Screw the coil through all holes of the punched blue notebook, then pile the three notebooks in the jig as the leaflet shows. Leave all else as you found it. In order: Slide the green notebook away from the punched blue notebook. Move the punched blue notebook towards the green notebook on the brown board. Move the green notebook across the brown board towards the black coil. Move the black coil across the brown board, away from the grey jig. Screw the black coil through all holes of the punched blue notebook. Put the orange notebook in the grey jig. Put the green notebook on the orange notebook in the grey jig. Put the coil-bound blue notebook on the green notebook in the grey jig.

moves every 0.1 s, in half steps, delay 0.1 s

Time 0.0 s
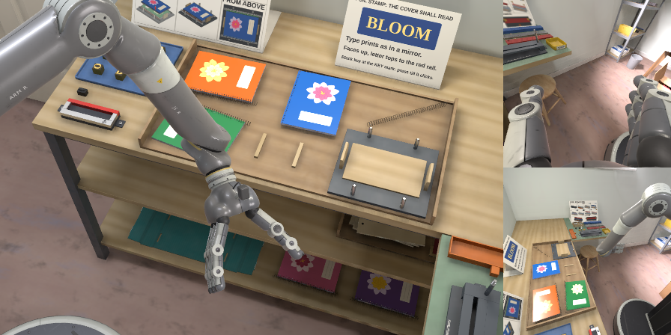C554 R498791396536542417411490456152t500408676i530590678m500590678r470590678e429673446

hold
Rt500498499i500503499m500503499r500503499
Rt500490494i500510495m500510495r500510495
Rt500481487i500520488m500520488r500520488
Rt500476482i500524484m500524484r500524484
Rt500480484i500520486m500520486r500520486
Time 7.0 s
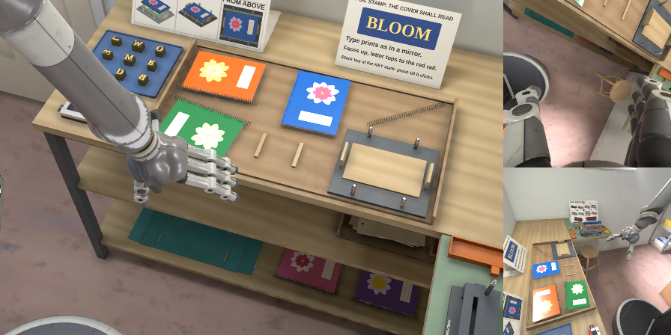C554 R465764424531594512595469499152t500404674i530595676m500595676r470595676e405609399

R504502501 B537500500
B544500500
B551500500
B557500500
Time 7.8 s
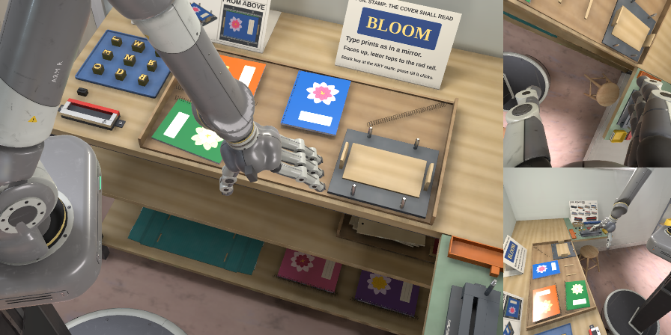C554 R510764430530595512595470499152t500404674i530595676m500595676r470595676e447609405

B568500500
B565500500
B561500499
B557500499
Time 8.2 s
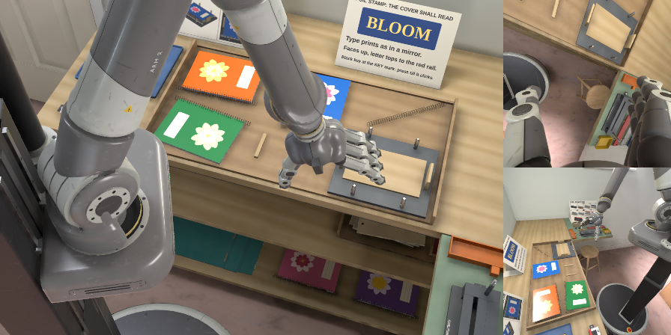C554 R539764434530595512595470499152t500404674i530595676m500595676r470595676e477609409

B552500500
B545500500
B537500500
B529500500
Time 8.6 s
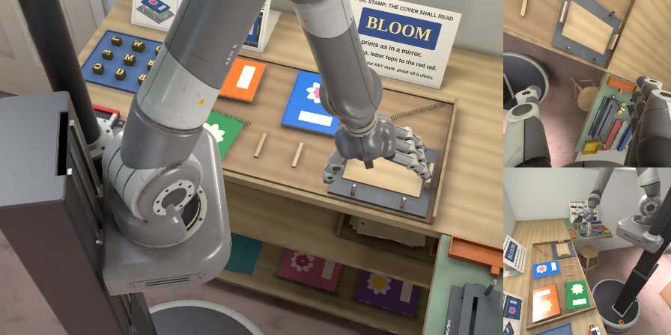C554 R561764437530595512595470499152t500404674i530595676m500595676r470595676e500609412

B520500500
B510500500
B503500502
R496498499500500500500 B500500508
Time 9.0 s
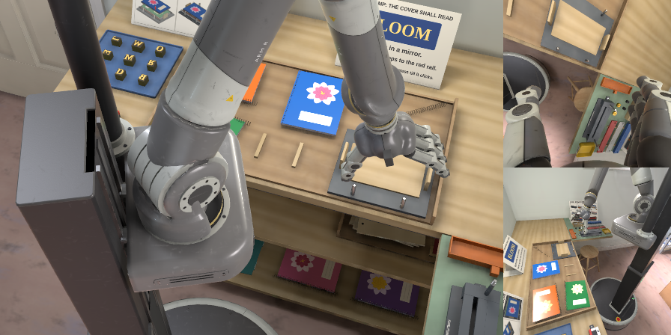C554 R568764438530595512595470499152t500404674i530595676m500595676r470595676e509609413

B499500517
B500500526
R500500503 B500500535
B500500543
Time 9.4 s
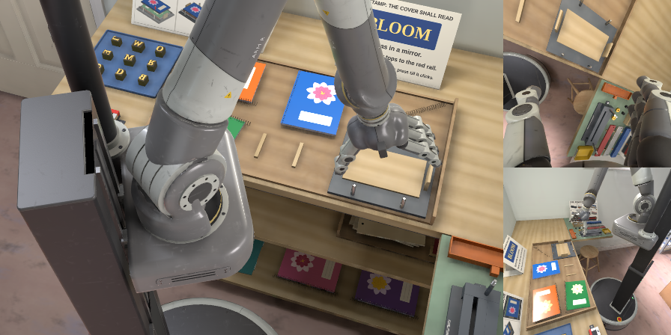C554 R564764445529595514595470505152t500404674i530595676m500595676r470595676e508609415

B500500550
B500500556
R499500502 B500500563
B500500568
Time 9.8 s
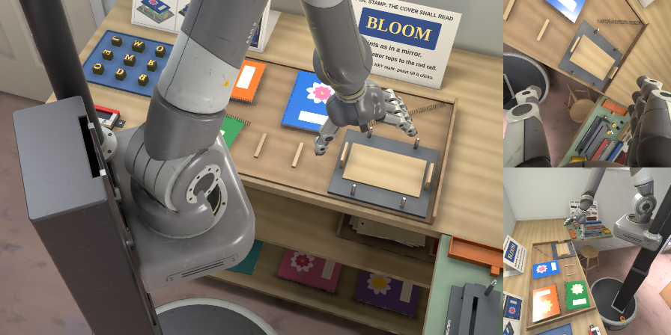C554 R553764462527595518593470520152t500404674i530595676m500595676r470595676e503609423

B500500572
B500500576
B500500579
B500500580
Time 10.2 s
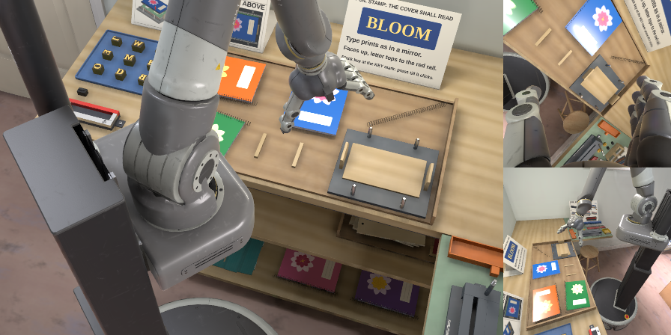C554 R533764483522595524586470541152t500404674i530595676m500595676r470595676e493609433

B500500580
B500500580
B500500579
B500500576
